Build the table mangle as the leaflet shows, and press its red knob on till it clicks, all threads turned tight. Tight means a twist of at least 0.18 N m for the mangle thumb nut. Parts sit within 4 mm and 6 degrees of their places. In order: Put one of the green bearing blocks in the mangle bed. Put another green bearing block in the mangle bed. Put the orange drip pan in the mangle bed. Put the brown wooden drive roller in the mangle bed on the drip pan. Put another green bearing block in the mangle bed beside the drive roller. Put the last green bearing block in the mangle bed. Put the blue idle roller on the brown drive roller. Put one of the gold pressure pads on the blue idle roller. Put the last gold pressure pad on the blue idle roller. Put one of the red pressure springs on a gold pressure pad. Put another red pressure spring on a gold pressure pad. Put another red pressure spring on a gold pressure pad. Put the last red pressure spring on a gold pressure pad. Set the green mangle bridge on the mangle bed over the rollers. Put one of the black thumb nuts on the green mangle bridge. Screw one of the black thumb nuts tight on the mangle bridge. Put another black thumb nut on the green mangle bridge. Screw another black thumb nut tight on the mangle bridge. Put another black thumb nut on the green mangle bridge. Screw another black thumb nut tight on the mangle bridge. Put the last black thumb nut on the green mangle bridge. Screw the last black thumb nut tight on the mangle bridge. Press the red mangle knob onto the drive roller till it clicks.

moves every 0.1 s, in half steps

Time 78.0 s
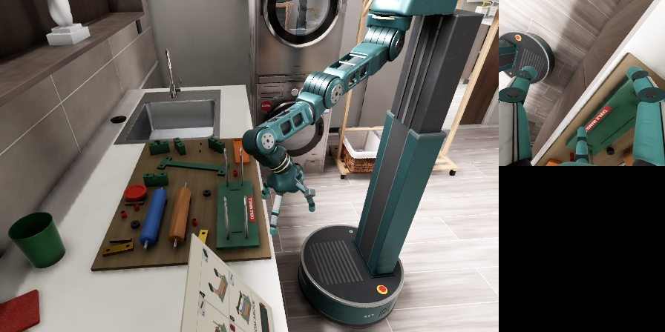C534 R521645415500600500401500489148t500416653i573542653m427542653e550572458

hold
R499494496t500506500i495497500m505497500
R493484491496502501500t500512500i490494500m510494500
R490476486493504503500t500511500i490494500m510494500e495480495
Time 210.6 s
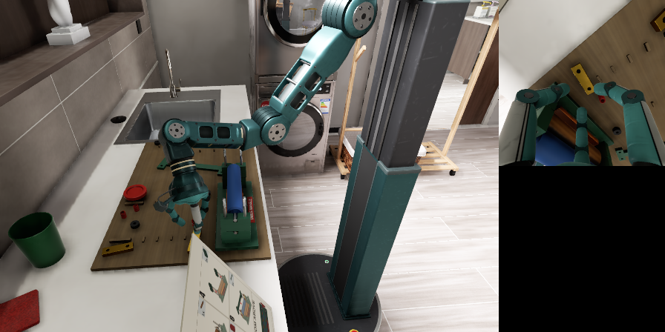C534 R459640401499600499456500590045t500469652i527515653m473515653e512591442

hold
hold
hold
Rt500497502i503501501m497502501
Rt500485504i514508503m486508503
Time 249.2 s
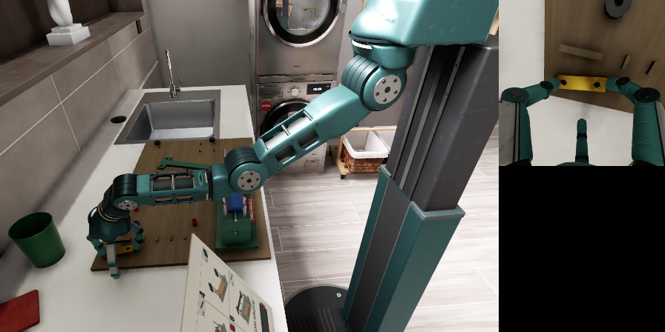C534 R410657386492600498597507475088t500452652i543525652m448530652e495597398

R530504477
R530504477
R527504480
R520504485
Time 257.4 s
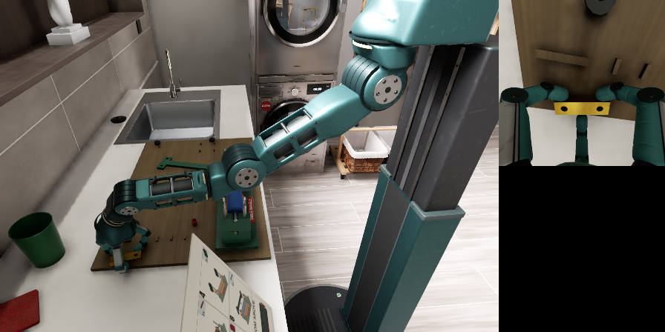C534 R413663389500600500596500472043t500470636i526515636m474515637e494595398

Rm504497500
Rt500505500i496497500m504497500
Rt500505500i496498500m504498500
Ri496497500m504497500
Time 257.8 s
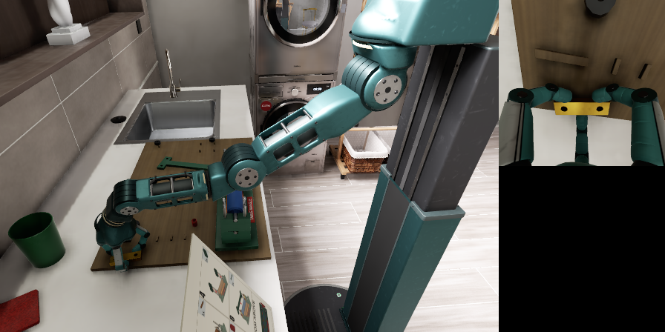C534 R413663389500600500596500472034t500475637i522513637m478513637e494595398

Rt500498500i495497500m500500499
hold
Rt500500499i499499499m502499499
Rt500505498i495497496m507496497
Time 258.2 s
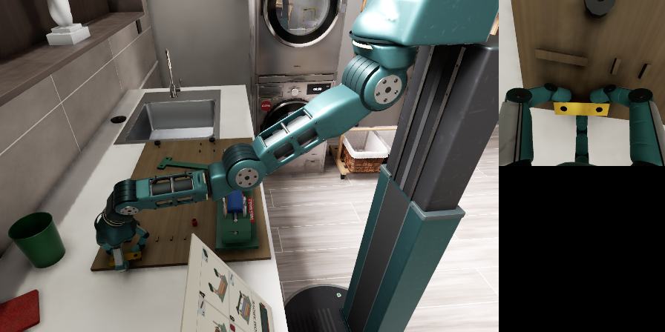C534 R413663389500600500596500472033t500474636i520511637m477513637e494595398

Rt500509496i491495493m512493494
Rt500510495i487493491m515492491
hold
Ri489494493
hold
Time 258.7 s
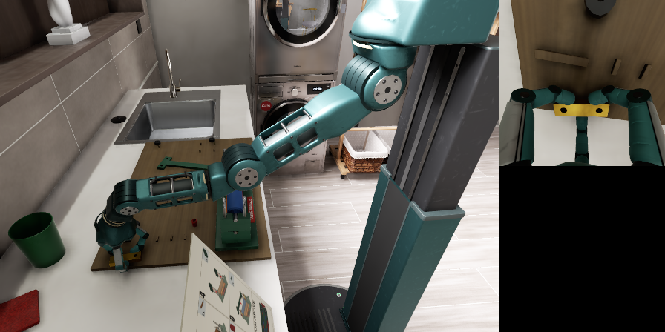C534 R413663389500600500596500472027t500480634i517510635m477513636e494595398

hold
R500498500
R500488500e498482501
R500470500e498466501
R498454501e498454501
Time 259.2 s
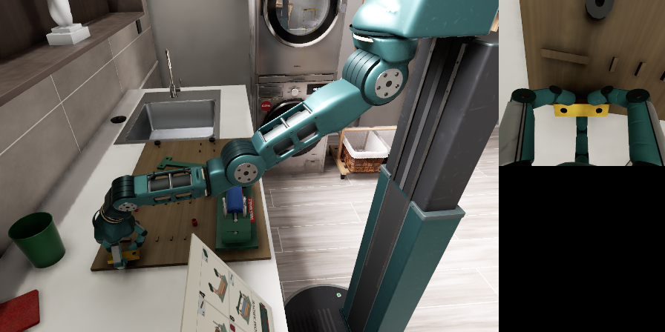C534 R413659389500600500596500472027t500480634i516509635m477513637e494592398

R502446499t500504497e500456500
R502440499e501456502
R500446500e501456502
R500452500e498456501
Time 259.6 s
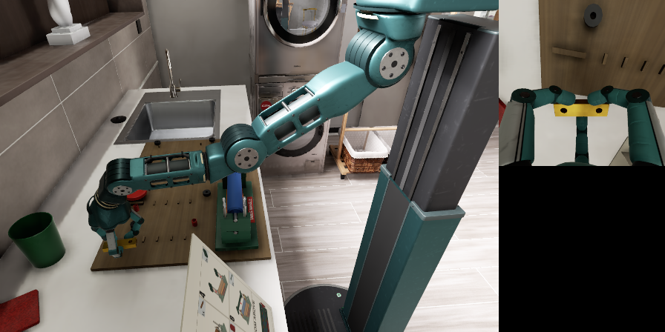C534 R413647389500600500596500472027t500480634i516509635m477513637e494583398

R500454500e498456501
R500456500e498456501
R500458500e498456501
R500460500e498456501
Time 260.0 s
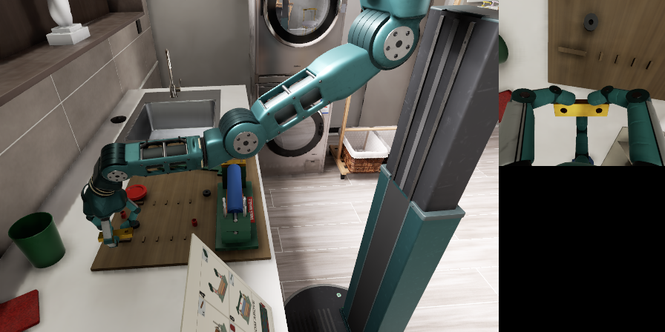C534 R413638389500600500596500472027t500480634i516509635m477513637e494573398

R503472501e498456501
R501486502e498474501
R500496500e498494501
Re498504501
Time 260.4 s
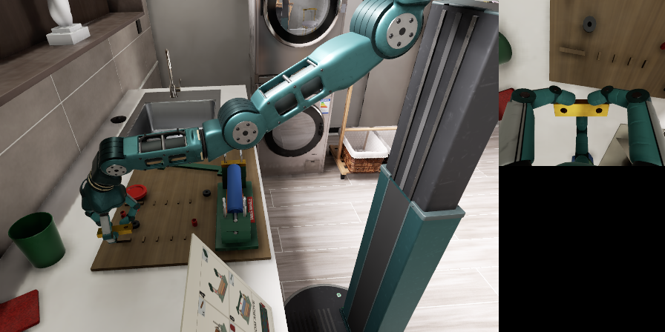C534 R413636389500600500596500472027t500480634i516509635m477513637e494568398

hold
R500498500
R503496501
R503484503
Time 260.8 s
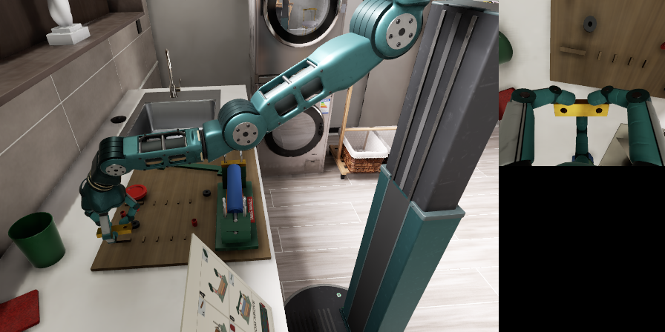C534 R413635389500600500596500472027t500480634i516509635m477513637e494568398

R508470504503500501500
R517458507505502503500
R535456509508502504500
R556452515510504505500
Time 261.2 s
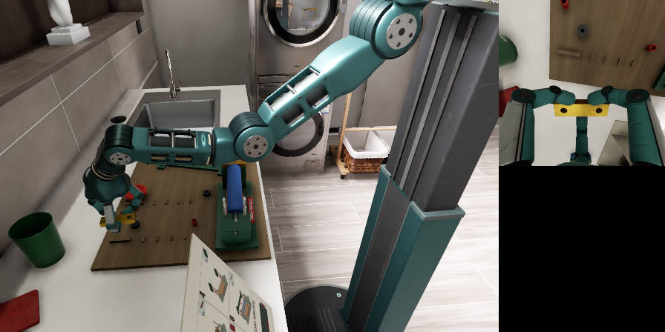C534 R418627391497600504596504471026t500480634i516509635m477513637e499576399

R576452519510506505500
R596452522506508504500
R614456525505508503500
R623464526503508501500
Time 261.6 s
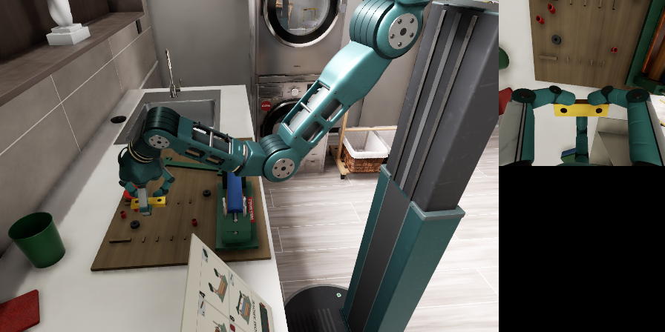C534 R439617396494599509593509466026t500480634i516509635m477513637e513591400

R627470525500510500500
R628478524497510499500
R628484522497508497500
R625490521496508495500
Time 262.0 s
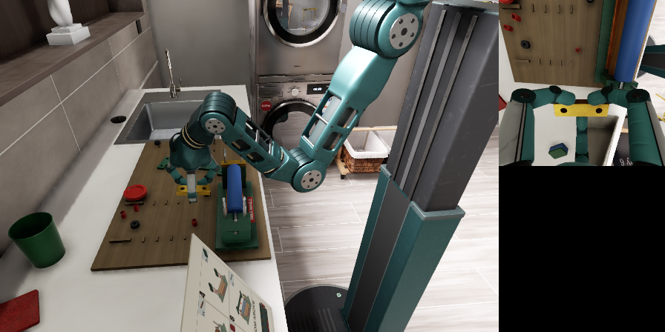C534 R466613401494600507591509460026t500480634i516509635m477513637e530601403

R616496520496508493500
R600506515495506491500
R580514511495506491500
R548524505497504492500
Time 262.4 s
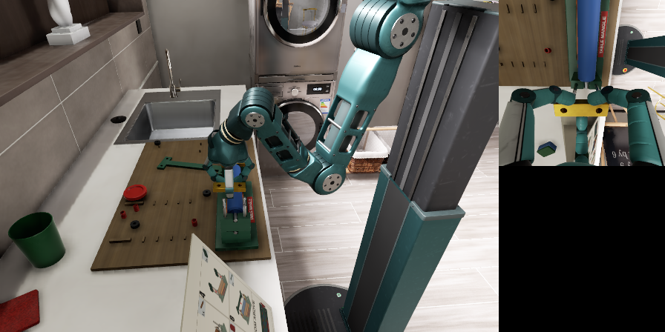C534 R486615403498600504589503455026t500480634i516509635m477513637e543607407

R520530502
R503522501
R498508501499500498500
hold
